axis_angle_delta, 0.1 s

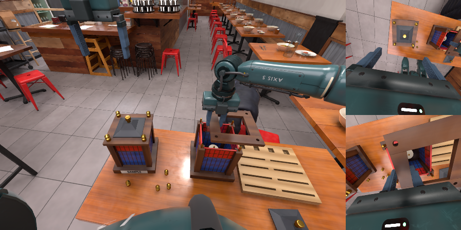R 512 -73 264, -1 0 -100, 6 -100 0, 35. L 476 263 510, 0 0 -100, 0 -100 0, 110. Base. Camera 112 14 639, 74 13 -66, 17 -99 0

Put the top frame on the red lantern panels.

right position: -0.1 0.5 -0.1; rotation: -0.96 -0.26 -0.04 0.2; gripper: 0.0
left position: 0.0 0.0 0.0
base: 0.0 0.0 0.0
